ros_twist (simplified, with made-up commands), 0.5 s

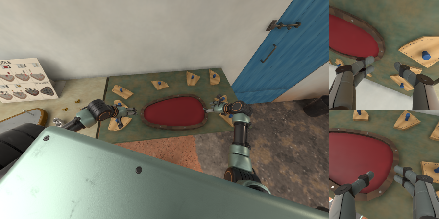R 594 -143 110, 43 46 -78, 73 -69 0, 44, tips 0 -31 145, 12 30 146, -12 30 146. L 382 319 145, 45 -12 -88, -39 86 -32, 44, tips 0 31 146, 12 -30 147, -12 -30 147. Base. Camera 117 20 776, 49 14 -86, 28 -96 0

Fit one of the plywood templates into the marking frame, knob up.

right_twist: {linear: {x: -0.002, y: -0.004, z: 0.001}, angular: {x: 0.00, y: 0.00, z: 0.00}}
right_gripper: {position: 0.044}
right_thumb: {thumb_x: 0.000, thumb_y: 0.000, thumb_z: 0.000}
right_index: {index_x: 0.000, index_y: 0.000, index_z: 0.000}
right_middle: {middle_x: 0.000, middle_y: 0.000, middle_z: 0.000}
left_twist: {linear: {x: -0.002, y: -0.003, z: 0.002}, angular: {x: 0.00, y: 0.00, z: 0.00}}
left_gripper: {position: 0.044}
left_thumb: {thumb_x: 0.000, thumb_y: 0.000, thumb_z: 0.000}
left_index: {index_x: 0.000, index_y: 0.000, index_z: 0.000}
left_middle: {middle_x: 0.000, middle_y: 0.000, middle_z: 0.000}
cmd_vel: {linear: {x: 0.124, y: 0.081}, angular: {z: 0.292}}
